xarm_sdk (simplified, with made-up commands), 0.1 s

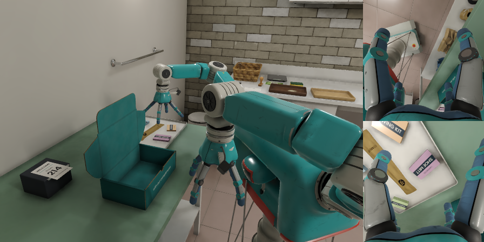R 349 -517 125, 0 0 -100, 45 89 0, 126, tips 0 -71 123, 96 0 109, 0 71 124, -96 0 109. L 350 170 224, 1 0 -100, 87 50 1, 126, tips 0 73 123, 73 0 123, 0 -73 123, -73 0 123. Base. Camera 558 637 605, -23 -89 -40, -97 25 2
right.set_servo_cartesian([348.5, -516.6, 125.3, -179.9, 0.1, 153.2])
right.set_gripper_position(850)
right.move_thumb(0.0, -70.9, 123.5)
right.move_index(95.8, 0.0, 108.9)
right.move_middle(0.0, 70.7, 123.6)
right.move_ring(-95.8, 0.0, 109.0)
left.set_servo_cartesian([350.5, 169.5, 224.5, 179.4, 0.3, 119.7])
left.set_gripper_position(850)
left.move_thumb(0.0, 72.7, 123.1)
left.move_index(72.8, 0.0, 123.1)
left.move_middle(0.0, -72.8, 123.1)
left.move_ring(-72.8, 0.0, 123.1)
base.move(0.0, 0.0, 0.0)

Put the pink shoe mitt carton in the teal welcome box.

right.set_servo_cartesian([348.4, -516.0, 118.1, -179.9, 0.1, 153.2])
right.set_gripper_position(721)
right.move_thumb(0.0, -60.6, 123.2)
right.move_index(96.5, 0.0, 108.6)
right.move_middle(0.0, 60.4, 123.3)
right.move_ring(-96.5, 0.0, 108.6)
base.move(-0.2, 0.0, 0.0)
